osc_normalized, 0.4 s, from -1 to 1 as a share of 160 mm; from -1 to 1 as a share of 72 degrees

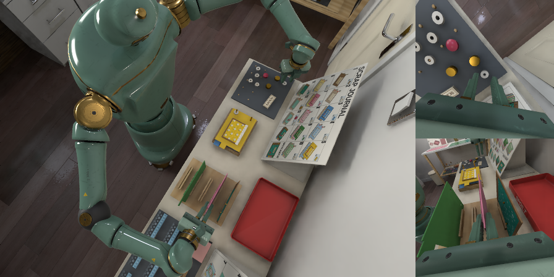R 570 -300 84, 2 86 -50, 100 -1 3, 8. L 606 360 37, 0 0 -100, 82 57 0, 28. Base. Camera 577 -313 920, -16 27 -95, 87 50 0

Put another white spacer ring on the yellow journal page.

[0.000, 0.000, 0.063, 0.000, 0.000, 0.000, 1.00, -0.005, 0.001, -0.070, 0.000, 0.000, -0.005, 0.49, 0.000, 0.000, 0.000]
